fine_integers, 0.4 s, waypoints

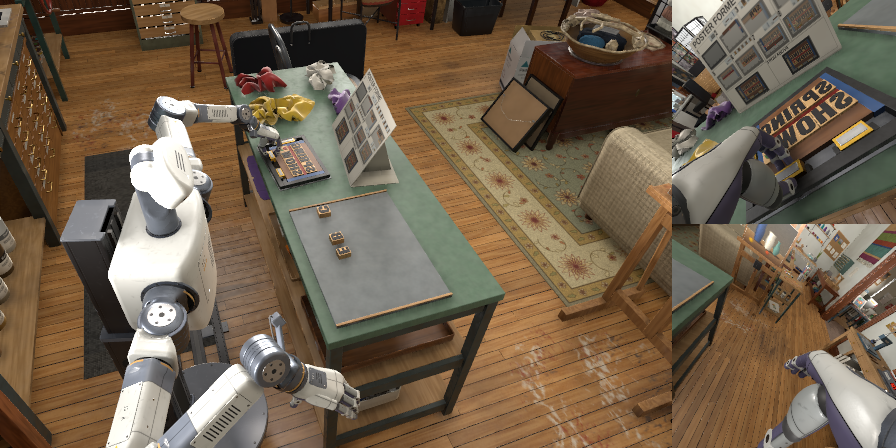R 402 -381 270, 0 0 -100, 100 0 0, 96, tips 15 -12 123, 21 106 124, 4 106 125, -13 107 122, -28 104 102. L 262 780 35, 0 0 -100, -94 -35 0, 15, tips 15 -32 124, 24 -62 125, 6 -62 125, -10 -43 56, -22 -42 51. Base. Camera 363 -862 1249, 7 71 -70, 100 -7 3
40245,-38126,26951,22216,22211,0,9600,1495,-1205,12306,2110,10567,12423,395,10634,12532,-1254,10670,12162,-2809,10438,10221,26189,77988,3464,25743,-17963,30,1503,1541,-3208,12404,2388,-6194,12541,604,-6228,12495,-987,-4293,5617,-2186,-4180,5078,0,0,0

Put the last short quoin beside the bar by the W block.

40251,-38133,26946,22217,22213,1,9600,1492,-1200,12307,2113,10562,12425,393,10631,12533,-1256,10666,12164,-2810,10436,10223,26187,77989,3371,25742,-17960,21,2262,1520,-2804,12437,2379,-6597,12581,614,-6610,12520,-1003,-4276,5608,-2151,-4182,5067,2,-3,0
